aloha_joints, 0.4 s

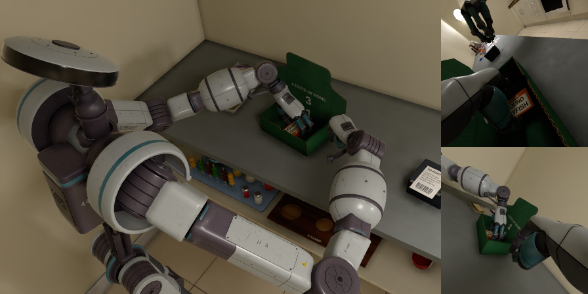R joints 39 56 -38 100 99 -41 -43, 681 -236 1013, 24 35 -91, 51 75 42, 0, tips 17 53 150, 31 65 154, 4 65 155. L joints 50 17 -39 74 66 -74 -64, 743 2 887, 16 -2 -99, 1 100 -2, 53, tips 21 -21 153, 30 -94 155, 6 -95 155. Torso joints 567. Base. Camera -268 -944 2215, 40 58 -71, 72 -68 -15
[0.867, 0.291, -0.681, 1.291, 1.155, -1.293, -1.125, 0.45, 0.021, -0.021, 0.153, 0.030, -0.094, 0.155, 0.006, -0.095, 0.155, 0.687, 0.972, -0.658, 1.738, 1.724, -0.720, -0.750, 0.00, 0.017, 0.053, 0.150, 0.031, 0.065, 0.154, 0.004, 0.065, 0.155, 0.567, 0.000, 0.000, 0.000]

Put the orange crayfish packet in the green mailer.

[0.867, 0.291, -0.681, 1.291, 1.154, -1.293, -1.125, 0.44, 0.020, -0.021, 0.153, 0.030, -0.095, 0.155, 0.006, -0.096, 0.155, 0.687, 0.971, -0.658, 1.737, 1.725, -0.720, -0.751, 0.00, 0.017, 0.059, 0.148, 0.030, 0.062, 0.153, 0.005, 0.063, 0.155, 0.567, 0.000, 0.000, 0.000]
